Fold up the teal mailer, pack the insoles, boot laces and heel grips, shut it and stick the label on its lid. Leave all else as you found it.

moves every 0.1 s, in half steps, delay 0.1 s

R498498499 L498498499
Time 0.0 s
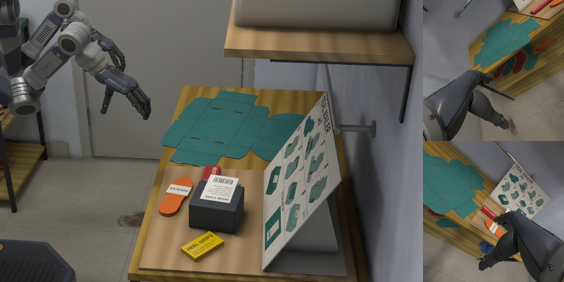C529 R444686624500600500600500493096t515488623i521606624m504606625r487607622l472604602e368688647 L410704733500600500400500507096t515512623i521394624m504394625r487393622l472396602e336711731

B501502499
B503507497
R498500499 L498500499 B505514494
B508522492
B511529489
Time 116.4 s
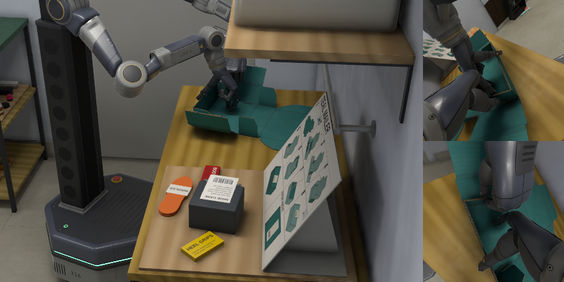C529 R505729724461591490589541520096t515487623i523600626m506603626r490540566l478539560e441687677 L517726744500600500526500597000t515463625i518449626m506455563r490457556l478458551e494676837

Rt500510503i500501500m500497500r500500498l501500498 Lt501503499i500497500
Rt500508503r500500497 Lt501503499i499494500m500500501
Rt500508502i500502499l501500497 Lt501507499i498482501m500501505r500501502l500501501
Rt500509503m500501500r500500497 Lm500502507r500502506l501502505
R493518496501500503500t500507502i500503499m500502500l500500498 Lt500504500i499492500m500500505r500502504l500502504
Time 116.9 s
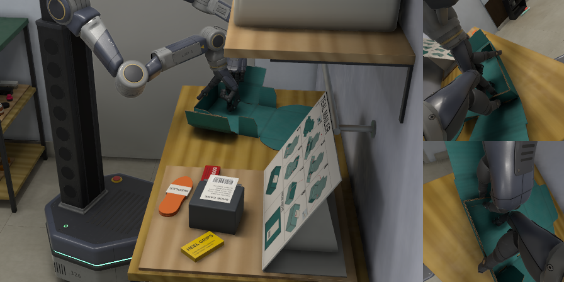C529 R506729724461591490589540521096t516485622i523599626m506599625r490540563l479539557e441688677 L517726744500600500526500597007t515470624i516440626m506456566r490457557l478459551e494677838

Rt499506502i500503499m500503500r500501498 Lt500499500m500499504r500502507l501502504
Rt499507502i500503499r500501500 L505494498500502500500t500503500i499497499m500499503l501501505
Rt499506502l500500501 L526468497501506498500r500501505l501500504
Rt499506502i501504499r499500502 L549446496501508498500t500504500m500500502r500500502
Rm500503500l500500502 L572454487i500498500m500500502r500500501
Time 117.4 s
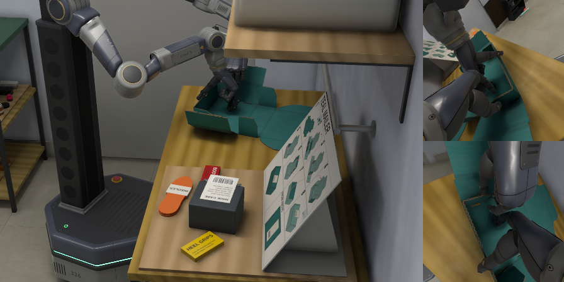C529 R505729724461592491589540521096t516483621i523600626m506599625r491541562l479539556e441688677 L521721744501600500528500596015t515474624i515432625m507455572r490460565l479461559e497673835

L587470479502502501500e539464444
Rr500500501 L596486474m500501501e539464432
L591504474m500501501e530476428
Rt498506502r500500501 L569540479498500499500e515500434
L545564487
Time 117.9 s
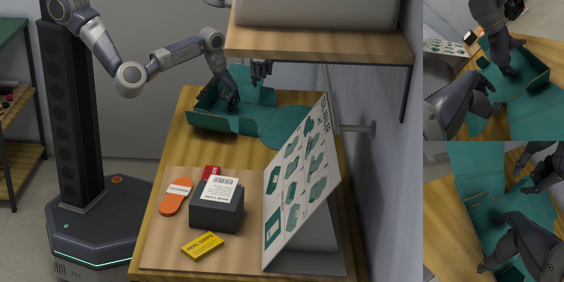C529 R505730723461592491589540521096t517482621i523600626m507600625r490540564l479539558e441688677 L544717738500600500530500595017t515476624i515431625m507456574r490460566l479461559e506666818

Rl500500501 L521548495
hold
hold
L500500500t500496500i500504500
hold
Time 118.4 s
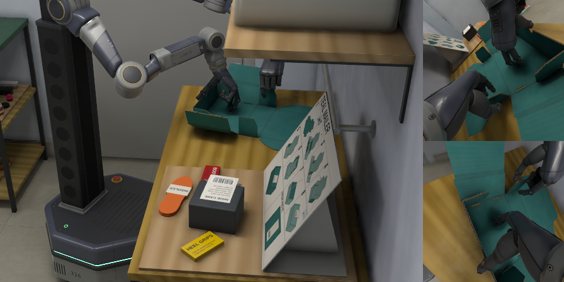C529 R505730724461592491590540521096t517482621i523600626m506600625r490540565l478539559e440688677 L548725737500600500530500595017t515476624i515431625m507456574r490460566l479461559e505668814

Lt500496500i500504500
Lt500496500i500504500
Lt500496500i500504500
Li500504500
Lt500496500i500505500
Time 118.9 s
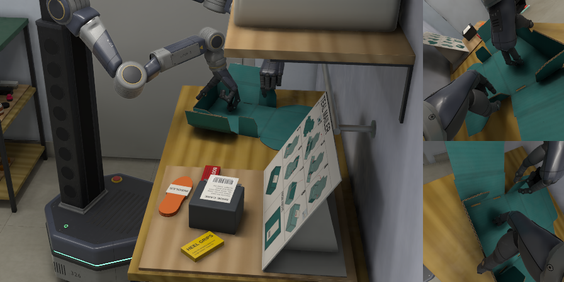C529 R505730724461592491590540521096t517482621i523600626m507600625r490540565l478539559e440688677 L548725737500600500530500595007t515469624i515438625m507456574r490460566l479461559e505668814

Lt500496500i501505500
Li501505500
Lt500496500i501505500
Lt500496500i500505500
Lt500496500i500505500
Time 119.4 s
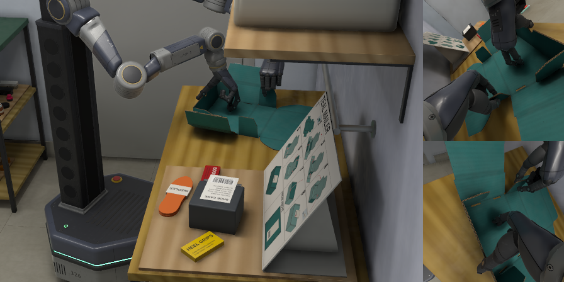C529 R505730724461592491590540521096t517482621i523600626m507600625r490540565l478539559e440688677 L548725737500600500530500595000t515465624i516444626m507456574r490460566l479461559e505668814

Lt500496500i500504500
Lt500495498i501506497
Lt501483493i503517492m500500497r500499498l500500498
L500502500t503473487i505526486r500500497
L496500500501500498500t504469485i506527484m500500497l501500497
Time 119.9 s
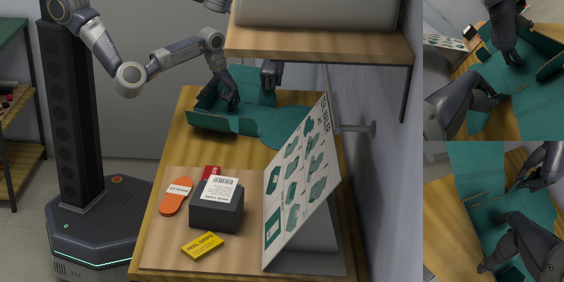C529 R505730724461592491590540521096t517482621i523600626m507600625r490540565l478539559e440688677 L548725737500600500530500595000t515462624i517449625m507456573r490460565l479461558e505668814

L474494498497500487500i506528484m500500497r500500497
L453490499492500476500m500500497r500500497l501499498
L453494505490500470500m500500497l501499498
L460500509490500470500m500500497r500500497l500500498e473518563
L465504507491502473500m500500497l500500498
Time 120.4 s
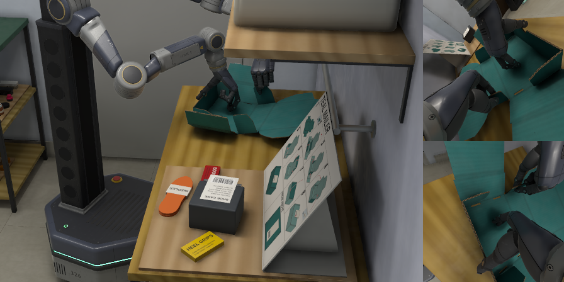C529 R505730724461592491589540521096t517482621i523599626m507599625r490540565l478539559e440688677 L543724737517598495529500596000t514460623i517449625m507456568r490460561l479460555e501672826

L466506505491502473500
L468510506491502473500t505472487m500500497r500499498l500499498
L467512508492502471500
L470514507492500471500
L470518507493500474500i506529484m500499498r500499499l500499499
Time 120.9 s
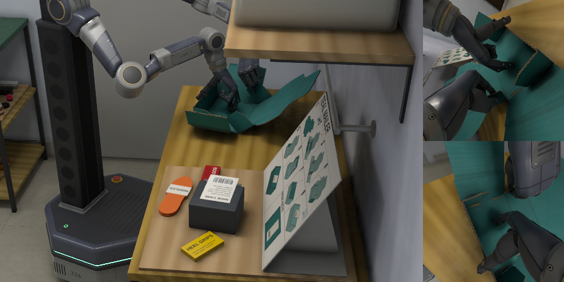C529 R505730724461592491589540521096t517482621i523599626m507599625r490540565l478539559e440688677 L537724739547587486530500595000t514460623i517448625m507456564r490459558l478459552e490680841

L472520506493502474500
L472522506491502473500e451536522
L475524505491500473500t506473487r499499499
L478526504493500474500
L479528505494500472500
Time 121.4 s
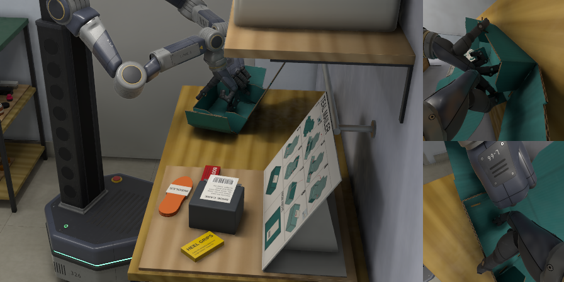C529 R505730724462592491590539521096t517482621i523600626m506600625r490540565l478539559e440688677 L532727740567572479530501596000t514459623i516448626m507455562r490458557l478458551e479688846

L482528504494500472500
L485528504494502477500
L488526505494502481500
L494520504498500490500
hold
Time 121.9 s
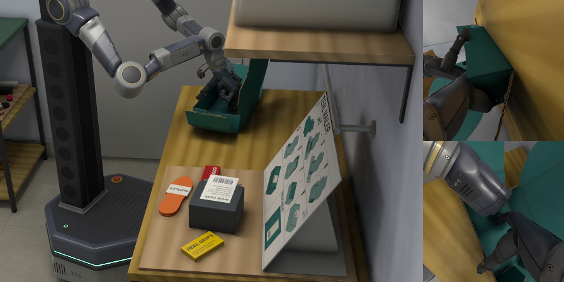C529 R505730724462592491590539521096t517482621i523600626m506600625r490540565l478539559e441688677 L529730741583549473530501595000t515459623i516448626m507455562r489458556l478458551e461698847

hold
hold
R492504498
R487488500
R482466504
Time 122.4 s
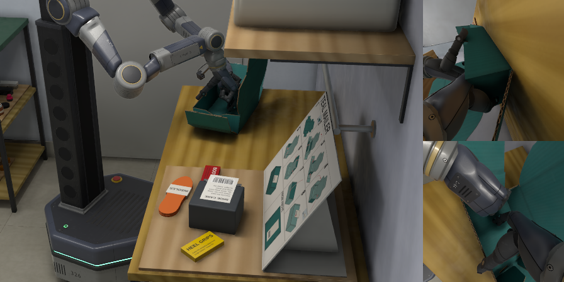C529 R504729723460591491589541520096t516485622i524603625m506602625r490540565l478539559e441688677 L529730741582550474530501595000t515459623i516448626m507455562r489458556l478458551e462698847

R478444504t499508503i500498501m500496501
R475424487t500513504i499492502m500492501r500500499l501500499
R474416467500498500500t500507501i500495500m500497500r500500502l501500501
R477424457503496495500t500510500i500490500m500496500e489480463
R480438454506492487500i500494499m500496500e476488459 Li507530483r500499499
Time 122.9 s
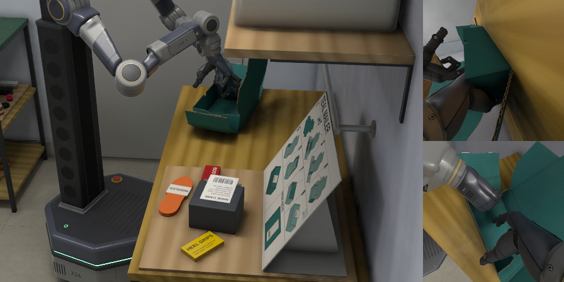C529 R499713721460591490589541521084t515498626i523597627m506597626r490540564l479539558e441685673 L529730741582550474530501595000t515459623i516448626m507455562r489458556l478458551e462698847

R482456451509486482500t500501499i500497499
R485470450512482477500t500501500i500498500m500496500
R486476448513482473500t500509500i500496500m500496499r500500499l500500499
R486476448513482473500t501521500i499490501m500491499r500500497l500500497
R486476448512482472500t500503500i500498500m500498500r500500499l500499500
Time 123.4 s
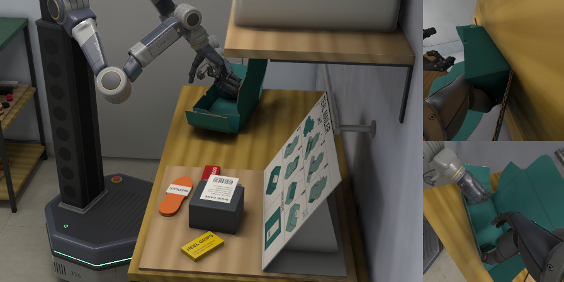C529 R495701706482598496591518537069t515506625i524589626m506591625r490540566l479539559e425689662 L529730741582550474530501595000t515459623i516448625m507455562r490457556l478458551e462698848

R485478450512482472500t500493499i500503499m500502500r500500501l500500501
R485478450513482473500i501506499
R486478448513482473500
R487484442513482473500
R489494434515482474500
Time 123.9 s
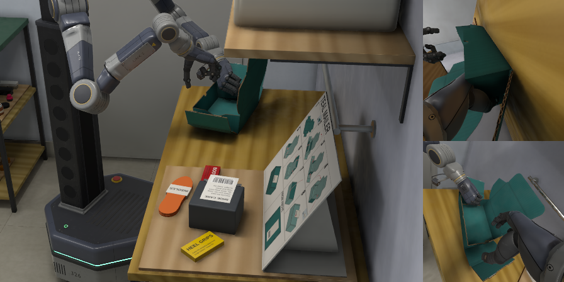C529 R493695694506600506585492552072t515504624i524590625m506591625r490540566l478539560e411695661 L529730741582550474530500595000t515459623i516448625m507455562r490457556l478458551e462698847

R491510424517484475500
R493522416519484476500e462514510
R493526411521484477500
R492528409521484477500
R492530409521484477500
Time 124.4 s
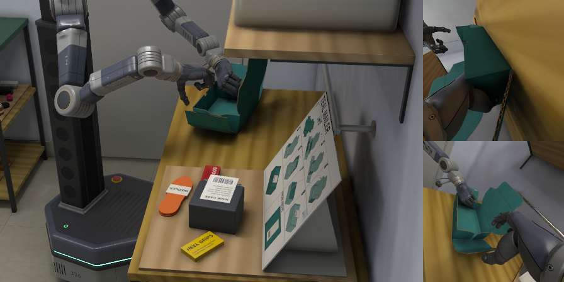C529 R491699670529592528569460560073t515503624i524591625m506591625r490540566l478539560e400700664 L529730741582550474530500595000t515459623i516448625m507455562r490457556l478458551e462698847

R494528410521484477500
R495528412520486479500 Lt506474488
R494528419517486479500
R497518447511490487500
R498508481
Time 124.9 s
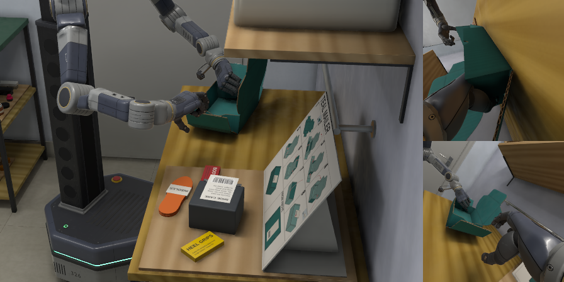C529 R490705649541578548551437559073t515503624i524591625m506591625r490540566l478539560e405694658 L529730741582550474530500595000t515459623i516448625m507455562r490457556l478458551e462698848

R498502499500500500500 L498514504501500498500
hold
hold
R499532520497502492500t500501500i500499500m500498500
R498566539497504483500
